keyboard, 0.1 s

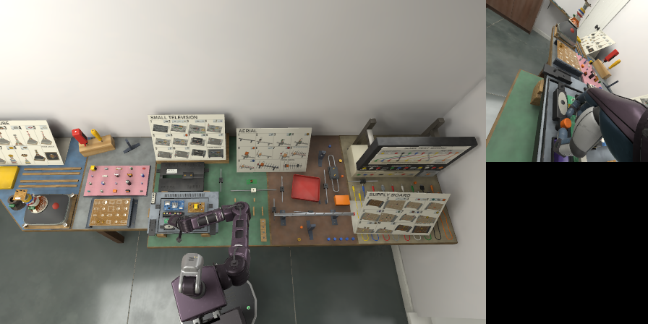R -338 1627 403, 0 100 0, -87 0 49, 12, tips 14 20 91, 15 53 92, 5 37 54, -8 36 48, -18 34 43. Base. Camera 2472, 1 90 43, 100 -1 0

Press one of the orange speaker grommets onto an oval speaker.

> z3 thumb 0 1 0 middle 0 0 1 little 0 0 1
